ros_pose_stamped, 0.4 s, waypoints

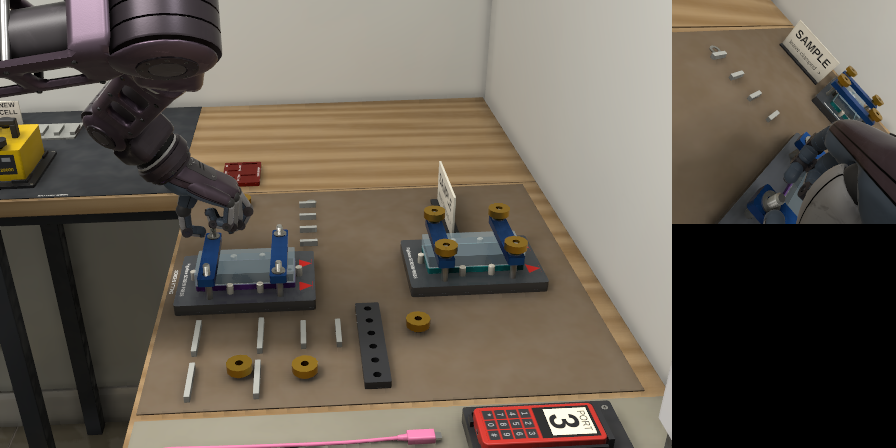R 410 -113 50, -1 1 -100, 98 -21 -1, 14, tips 14 21 91, 14 58 92, 6 37 61, -9 33 53, -18 32 49. Base. Camera 190 -968 537, 36 80 -48, 91 -42 -2
pose: {position: {x: 0.4101, y: -0.1132, z: 0.0505}, orientation: {x: -0.777, y: -0.630, z: -0.001, w: 0.009}}
gripper: {position: 0.0142}
thumb: {thumb_x: 0.0140, thumb_y: 0.0206, thumb_z: 0.0909}
index: {index_x: 0.0142, index_y: 0.0581, index_z: 0.0918}
middle: {middle_x: 0.0055, middle_y: 0.0366, middle_z: 0.0613}
ring: {ring_x: -0.0086, ring_y: 0.0331, ring_z: 0.0535}
little: {little_x: -0.0178, little_y: 0.0324, little_z: 0.0491}
base: {forward: 0.0000, left: 0.0000, turn_left: 0.000}

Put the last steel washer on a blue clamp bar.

pose: {position: {x: 0.4570, y: -0.0814, z: 0.0786}, orientation: {x: -0.806, y: -0.592, z: 0.001, w: 0.006}}
gripper: {position: 0.0150}
thumb: {thumb_x: 0.0142, thumb_y: 0.0200, thumb_z: 0.0910}
index: {index_x: 0.0140, index_y: 0.0587, index_z: 0.0917}
middle: {middle_x: 0.0055, middle_y: 0.0366, middle_z: 0.0621}
ring: {ring_x: -0.0086, ring_y: 0.0334, ring_z: 0.0544}
little: {little_x: -0.0173, little_y: 0.0325, little_z: 0.0496}
base: {forward: 0.0001, left: -0.0001, turn_left: 0.000}
